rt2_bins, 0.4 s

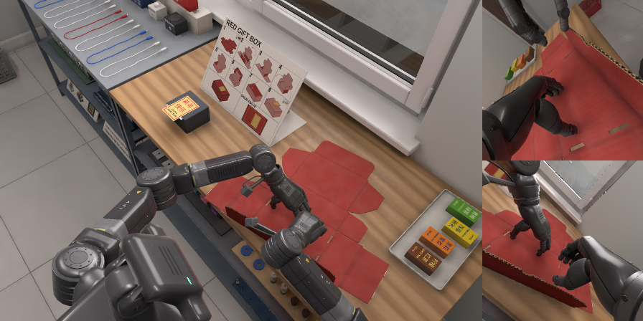R 499 -59 112, 24 0 -97, 97 -1 24, 33, tips 15 20 125, 21 68 126, 4 68 125, -12 68 122, -28 70 109. L 580 33 16, 6 -1 -100, 1 100 -1, 82, tips 15 3 124, 22 -96 125, 4 -93 125, -12 -97 121, -28 -96 107. Base. Camera -34 -258 1115, 50 38 -78, 60 -80 -1

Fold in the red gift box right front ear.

0 99 99 126 128 139 140 149 128 126 128 128 132 128 128 132 128 128 132 128 128 132 128 128 128 128 128 128 128 39 128 128 128 128 128 128 128 128 128 128 128 128 128 128 128 128 128 128
